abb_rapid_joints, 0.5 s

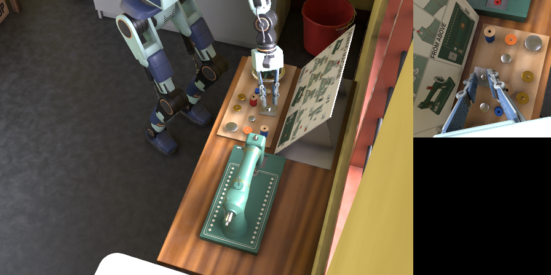R joints 0 48 -9 99 -27 14 57, 629 -136 65, 33 -26 -91, -61 -79 0, 25. Torso joints 359. Base. Camera 1334 -1222 1547, -41 44 -80, 75 66 -2
MoveAbsJ [0.0,47.9,-9.4,99.0,-26.8,13.7,57.5], vmax, fine, tool0;
g_MoveTo 25.5;
Set_torso [358.8];
Set_base [0.0,0.0,0.0];

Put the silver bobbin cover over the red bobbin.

MoveAbsJ [-1.3,51.2,-11.2,98.5,-26.6,10.9,58.7], vmax, fine, tool0;
